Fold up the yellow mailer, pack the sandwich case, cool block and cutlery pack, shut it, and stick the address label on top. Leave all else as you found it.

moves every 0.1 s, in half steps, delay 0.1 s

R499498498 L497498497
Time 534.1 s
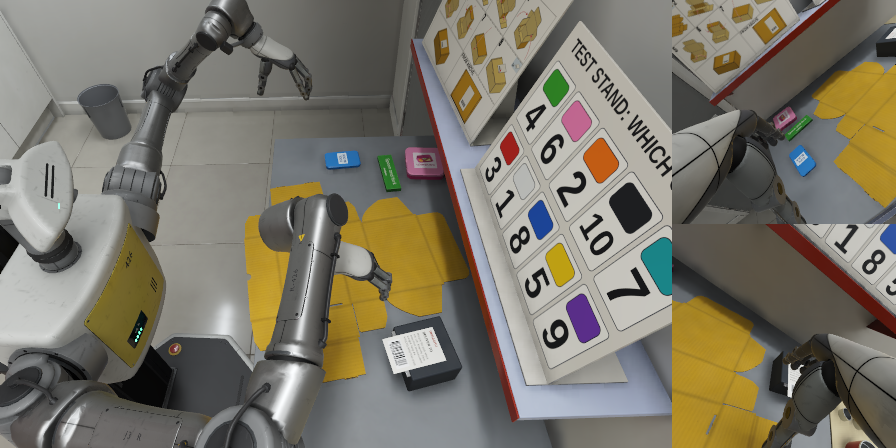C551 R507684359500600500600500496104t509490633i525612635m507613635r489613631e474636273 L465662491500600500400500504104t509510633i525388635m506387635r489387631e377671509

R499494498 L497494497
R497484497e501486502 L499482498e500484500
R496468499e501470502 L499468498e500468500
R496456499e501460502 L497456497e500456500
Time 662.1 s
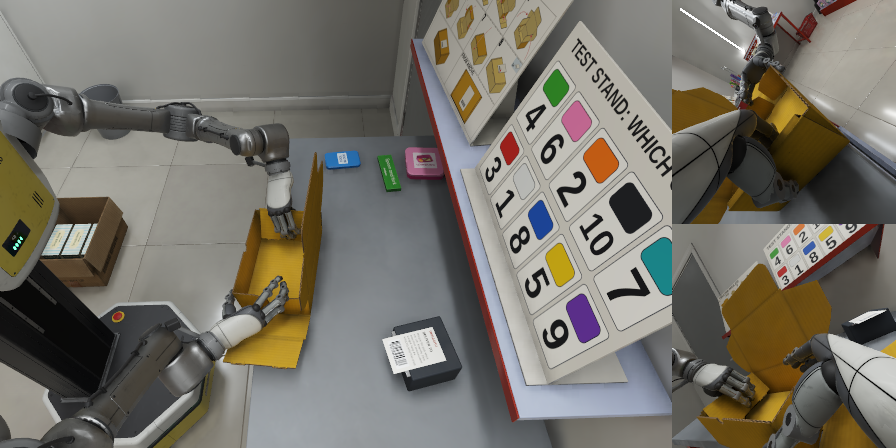C551 R453711373512529595595469498104t509488631i524611635m507615634r489615630e400649266 L469721427534593490511506599039t515472634i524415635m506418636r488424631e387694501

Rm500496501r498496502 L496492491t501481495i500515498m501509498
R500512500t500501500i501505499m500501500r496495502 L496492491t502480494
R502508500t500510502i501502499m499500500r494492502 Lt502479494i500512499m500506499r500501500
R504508501t500511503 Lt502480495i500510499r500501500
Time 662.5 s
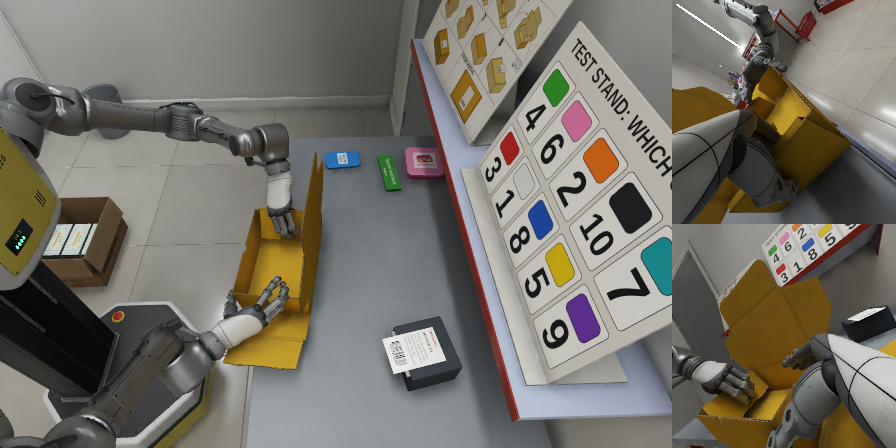C551 R453712373511530595595470498104t508485631i524607637m508613635r495617629e399649266 L469720426534594492510505599038t515473634i524418635m507420635r488426631e387693501

Rt500510503m498499501r494492502 Lt502481495i500509499m500504499
R504508501t500509502 Lt502483496i500508499
R506508501t500509502 Lt502484496i500507499m500503499
Rt500509503 Lt502485496
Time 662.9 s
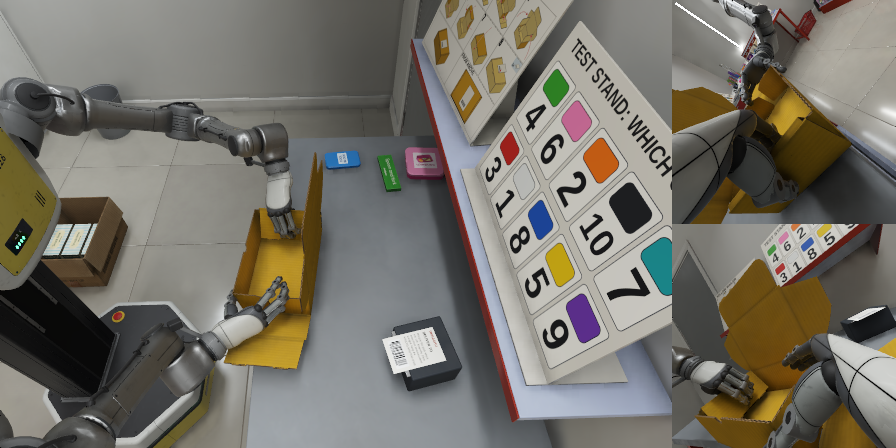C551 R454712373511529595596471498104t508487632i525608636m508613635r495614629e399649266 L469720426534594493510504599038t515474634i524418636m506420635r488426631e388693501

Rt500508503 Lt502486497i500506499m500502500
Rt500509503
Rt500511503
Rt500512503
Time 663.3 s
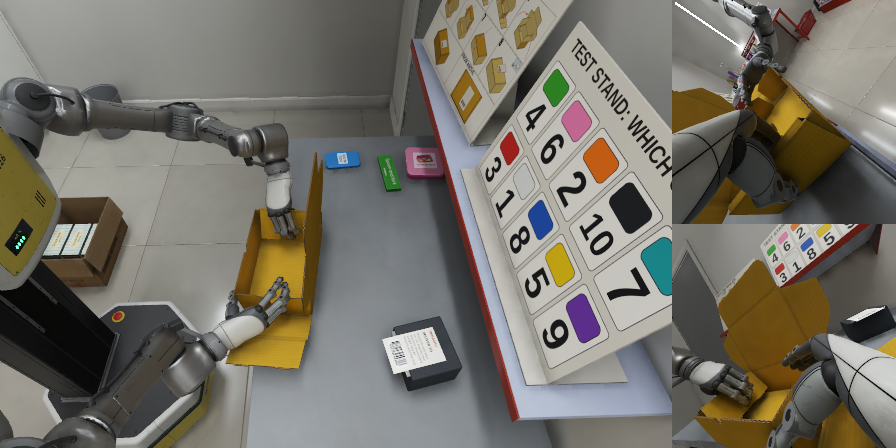C551 R454712373511529595596471498104t508484631i525608636m508613635r495614629e399649266 L469720426534594493510504599039t514475635i524418635m506421635r488427631e388693501

Rt500511503 Lt502490498i500504500m500501500
Rt500510503 L497498495t500498500i500501500m500501500
R500508502t500509503 L498496493t500501500i500499500m500499500
Rt500510503 Lr500499500
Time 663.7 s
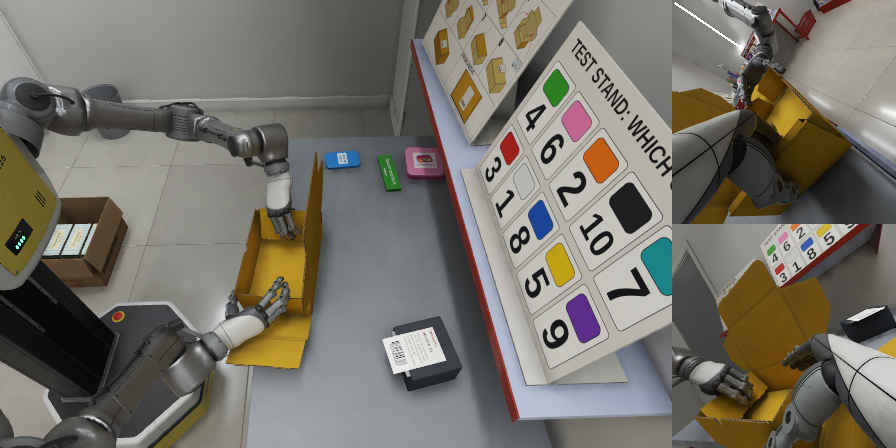C551 R454712373511529595596471498104t508486632i525608636m508613635r495614629e399649266 L469720425534594493510504599042t514477635i524418635m506421636r488427631e388693501

Rt500509502i500498501m499497500r494492502 L499498498t500498499i500499500m500498500r500498500
Rt500508502i500496501m499495500r494491502 Lt500498500i500499500m500498500
Rt500509502i500495501 Lt500500499i500496500m500496500r500496500
Rt500509502i500495501m499496501r494492502 Lt499506499i501492500m500494500r500490500
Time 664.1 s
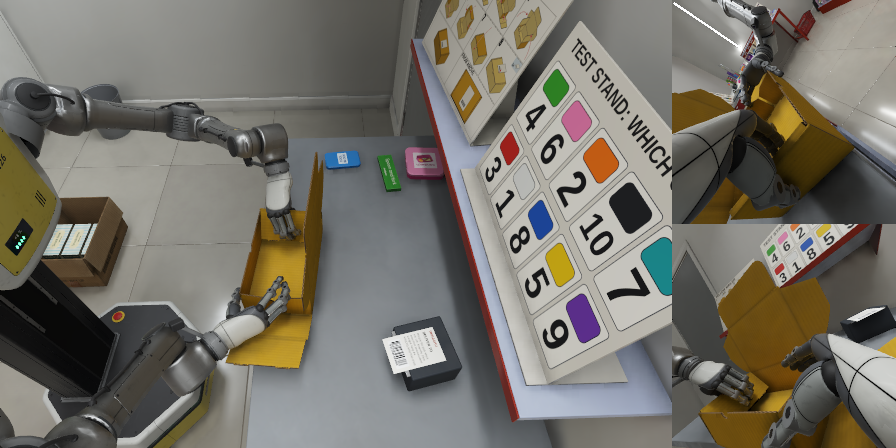C551 R454712373511529595596471498096t509495634i525604637m508610635r495612629e400649266 L469720425534594493510504599046t513480635i524416635m506419636r488425631e388693501

Rt500509502i500498500 Lt499506499i501492500m500496500r500490500
Rt500506501i500501499m498499500 Li501494500
Rt500504501i500503499 Lt500501500
Rt499502500 Lt500499500i500502500m500501500r500499501
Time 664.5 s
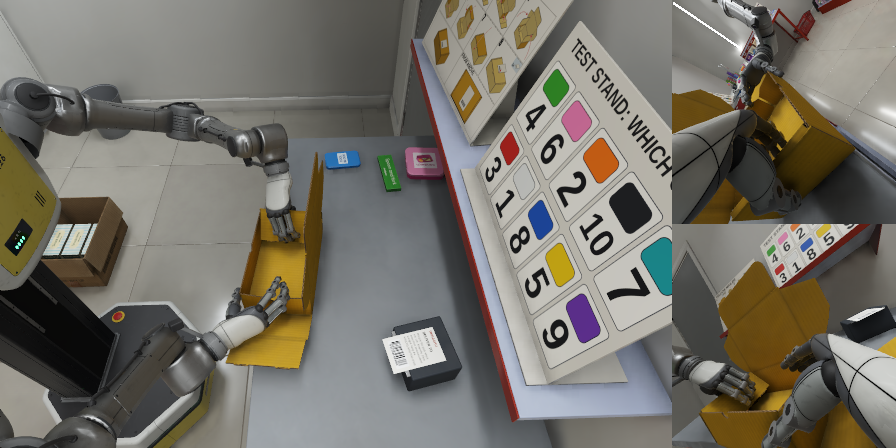C551 R454712373511529595596471498093t510496635i525602637m508608636r494612629e400649266 L469719425534594493511504599059t513486634i525407635m506414636r488414631e388693501

Rt499500500i500503500m499501500 Li500504500
Lt500499500i500505500
Rt499500500i500502499
L500500502i500504500
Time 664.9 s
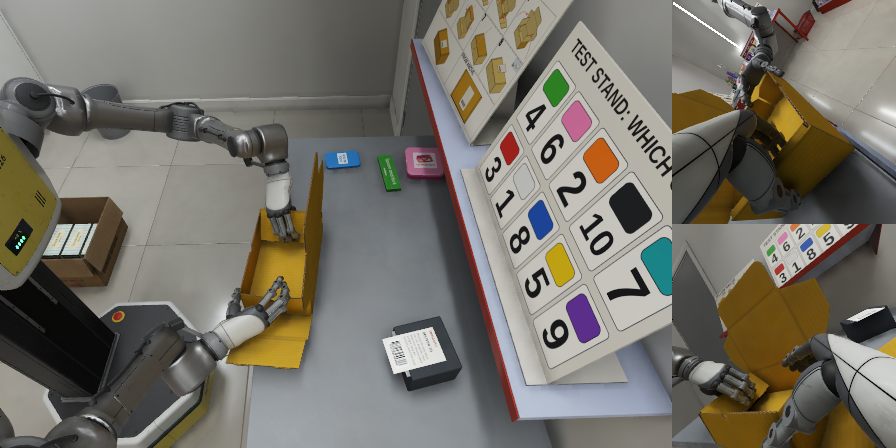C551 R454712373511529595596471497098t509493634i525606636m508608635r494611629e400649266 L469720425534594493511504599056t513485634i525409635m506414636r488414632e388693501

L501502502
hold
Li500503500
Rt500501500 Li500503500
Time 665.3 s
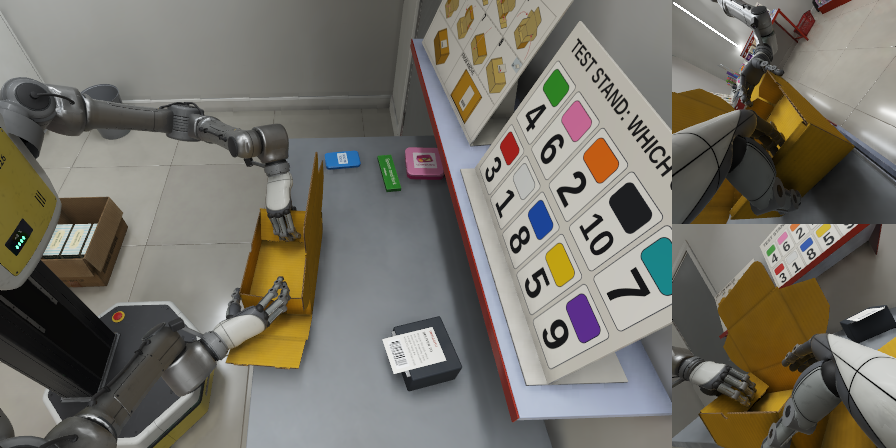C551 R454711373511529595596471497099t509493634i525607635m508609635r494611629e400649266 L469720425534594493511504599055t513484634i525411636m506414636r488414632e388693500

Rm499501500 Li500502500m500501500r500501500
L501500504500500498500t501496500i499500500m500505500r500504500
Ri500501500 L501502511499500496500i500499500m500505500r500505500
Rt500499500 L500502515t501496500m500502500r500505500
L500502515499500496500t501496500m500500499r500506500
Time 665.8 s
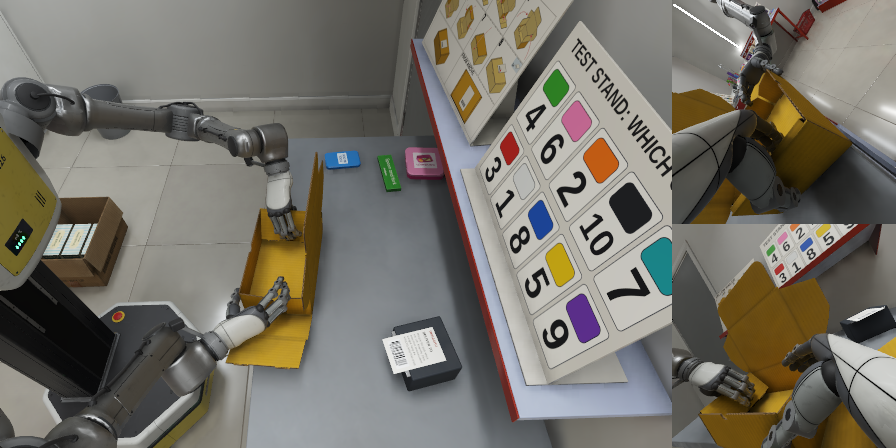C551 R455711373511529595596471497099t509493634i525608635m508609635r494611629e400649266 L469720426535593493511504599051t513481634i525411636m506417636r488418632e387693501

L503502513497498495500t501496500r500506500
L503504513497498495500r500506500
L501506511t501497500m500501500r500501499
L502508507501500502500t500497500
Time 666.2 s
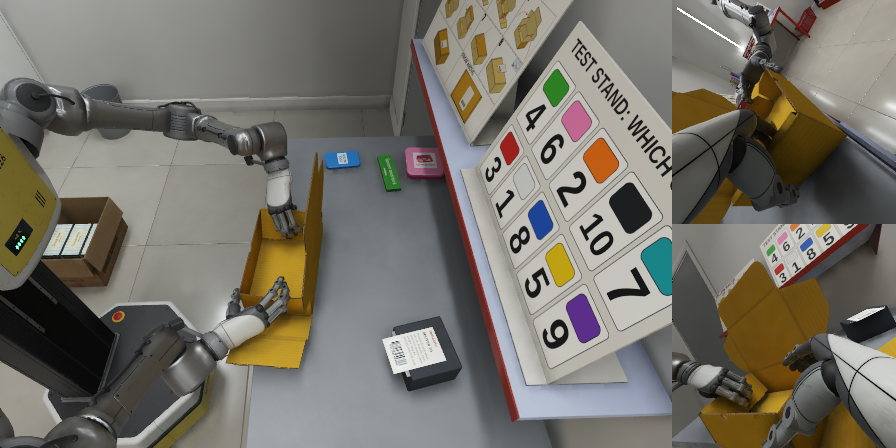C551 R454711373511529595596471497101t509491633i525608635m508609635r494611629e400649266 L470721429538592492510505599048t514477634i525410636m506416635r489422632e385694503

L501510502503500505500t500497500
L500510500503500505500t500497500r500501500
L500512500501498504500t500497500r500500501
L500512500501498504500t500497500
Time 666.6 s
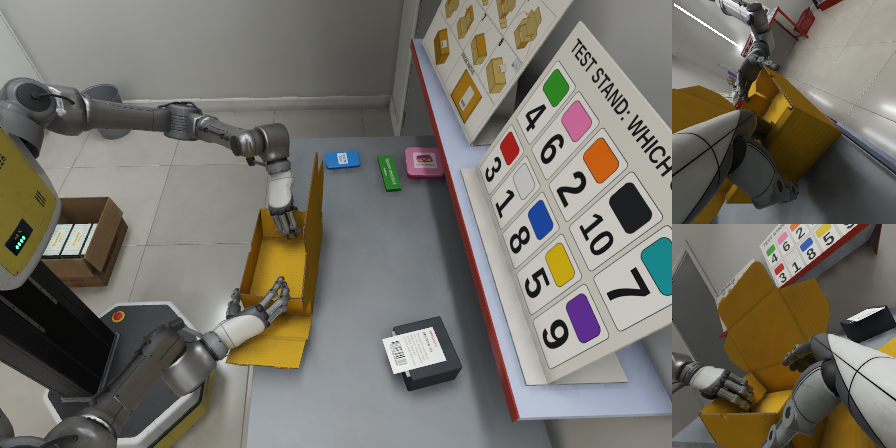C551 R454711373511529595596471497101t509491633i525608635m508609635r494611629e400649266 L470723429536593493510504599044t515474634i525410636m506416635r488421631e386694502

Lt500497500
L500502500501500502500r500501499
Lt500498500
Lt500498500
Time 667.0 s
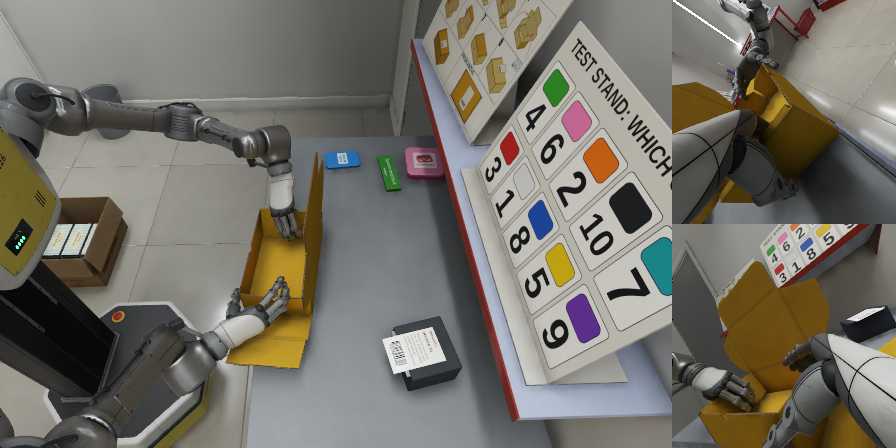C551 R454711373511529595596471497101t509491633i525608635m508609635r494611629e400649266 L470724429534594494510503599041t515470634i525410636m506416635r488420631e386694502

Lt500498500r501500500
Lt500498500
Lt500498500
Lt500498500
Lr499500500
Lt500498500
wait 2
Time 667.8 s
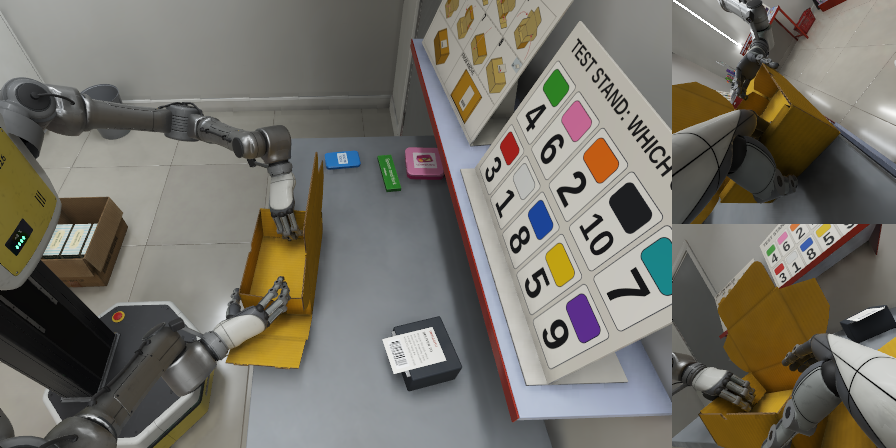C551 R454711373511529595596471497101t509491633i525608635m508609635r494611629e400649266 L470724429534594494510503599036t516465634i525410636m506416635r488419631e386694502

Lt500498500
hold
hold
Lt500498500
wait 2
Lt500498500
Lt501491497i499507500m500504499
Lt502477490i499515498m500508498
Lt504467483i499521496m500512497r500502499
